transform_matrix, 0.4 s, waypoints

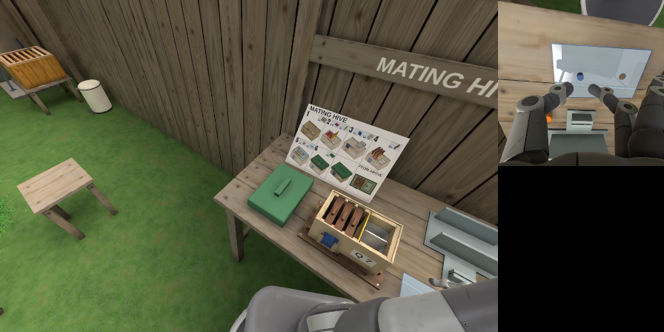R 185 -441 872, 3 6 -100, 42 90 7, 27, tips 0 -26 176, 30 123 159, 0 24 178, -30 125 157. Base. Head 9 47. Camera 19 169 1566, 67 11 -73, 16 -99 0
matrix: -0.905 0.425 0.027 0.185 0.426 0.903 0.060 -0.441 0.001 0.066 -0.998 0.872; gripper: 0.027; thumb: 0.000 -0.026 0.176; index: 0.030 0.123 0.159; middle: 0.000 0.024 0.178; ring: -0.030 0.125 0.157
base: 0.000 0.000 0.000
head: 0.157 0.819

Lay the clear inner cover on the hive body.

matrix: -0.901 0.432 0.028 0.183 0.433 0.899 0.059 -0.439 0.000 0.065 -0.998 0.827; thumb: 0.000 -0.027 0.176; index: 0.030 0.125 0.157; ring: -0.030 0.125 0.156
head: 0.156 0.817
